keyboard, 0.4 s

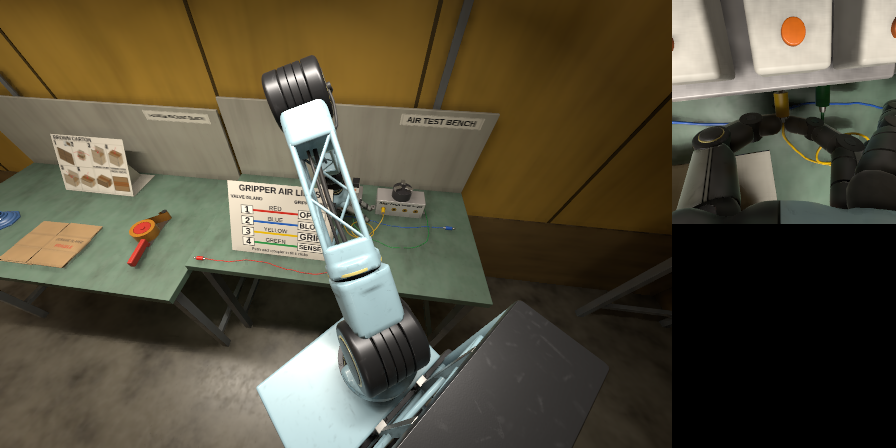R 31 852 818, 17 97 19, 95 -12 -28, 2, tips 0 -15 158, 30 124 157, 0 11 161, -30 124 157. Base. Camera 1708, 0 75 66, 100 0 0

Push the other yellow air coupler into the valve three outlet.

> d2 r2 w12 x2 thumb 0 15 -11 index 0 -8 6 middle 0 -23 -18 ring 0 -7 6
